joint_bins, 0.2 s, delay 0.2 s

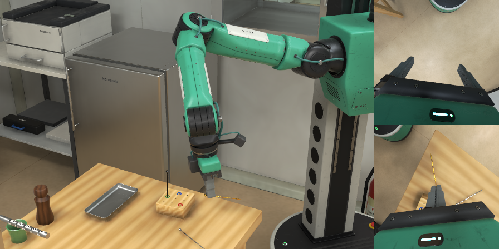R joints 12 109 -33 91 -64 71 -99, 410 -689 67, 1 11 -99, 100 -5 0, 1. L joints 102 7 -72 78 -82 111 -106, 576 -49 283, 0 0 -100, 0 100 0, 110. Torso joints 570. Camera 1564 -1056 855, -87 23 -44, 27 96 -2

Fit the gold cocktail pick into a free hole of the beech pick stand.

124 137 131 137 115 123 138 0 128 128 128 128 128 128 128 255 128
